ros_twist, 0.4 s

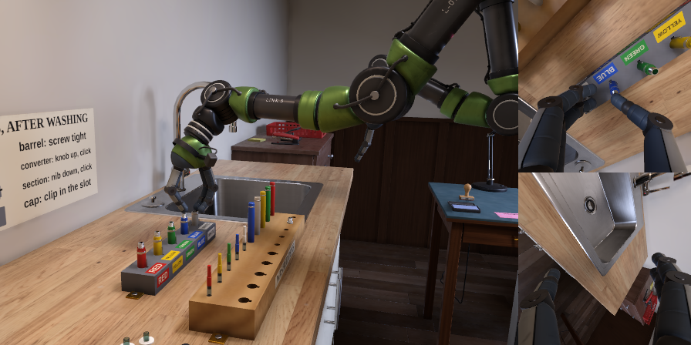R 390 -339 201, 67 -27 -70, 64 -27 72, 126, tips 0 -75 146, 12 74 147, -12 74 147. L 662 167 95, 2 1 -100, 64 77 2, 19, tips 0 17 143, 12 -19 147, -12 -18 146. Base. Camera 260 1032 365, 27 -94 -20, -96 -28 2

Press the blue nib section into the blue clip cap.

right_twist: {linear: {x: -0.001, y: 0.000, z: 0.000}, angular: {x: 0.00, y: 0.00, z: 0.00}}
right_gripper: {position: 0.126}
right_thumb: {thumb_x: 0.000, thumb_y: 0.000, thumb_z: 0.000}
right_index: {index_x: 0.000, index_y: 0.000, index_z: 0.000}
right_middle: {middle_x: 0.000, middle_y: 0.000, middle_z: 0.000}
left_twist: {linear: {x: 0.000, y: 0.000, z: 0.000}, angular: {x: 0.00, y: 0.00, z: 0.00}}
left_gripper: {position: 0.026}
left_thumb: {thumb_x: 0.000, thumb_y: 0.004, thumb_z: 0.002}
left_index: {index_x: 0.000, index_y: 0.004, index_z: -0.001}
left_middle: {middle_x: 0.000, middle_y: 0.000, middle_z: 0.000}
cmd_vel: {linear: {x: 0.000, y: 0.000}, angular: {z: 0.000}}
